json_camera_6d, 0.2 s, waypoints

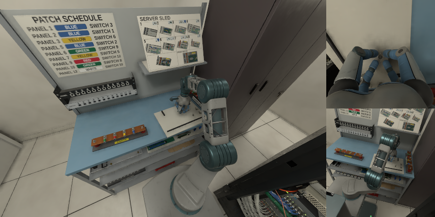R 153 15 899, 0 71 70, 53 -60 61, 25, tips 0 -22 158, 22 0 158, 0 22 157, -22 0 158. Base. Camera 674, 0 -71 -70
{"arm": {"position": [0.153, 0.015, 0.899], "rotation": [-0.850, -0.371, 0.375, 0.527, -0.595, 0.607], "gripper": 0.025, "thumb": [0.000, -0.022, 0.158], "index": [0.022, 0.000, 0.158], "middle": [0.000, 0.022, 0.157], "ring": [-0.022, 0.000, 0.158]}, "base": [0.000, 0.000, 0.000]}

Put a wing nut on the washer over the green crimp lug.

{"arm": {"position": [0.154, 0.019, 0.903], "rotation": [-0.850, -0.372, 0.374, 0.527, -0.595, 0.606], "gripper": 0.025, "thumb": [0.000, -0.023, 0.158], "index": [0.021, 0.000, 0.157], "middle": [0.000, 0.022, 0.157], "ring": [-0.022, 0.000, 0.158]}, "base": [0.000, 0.000, 0.001]}
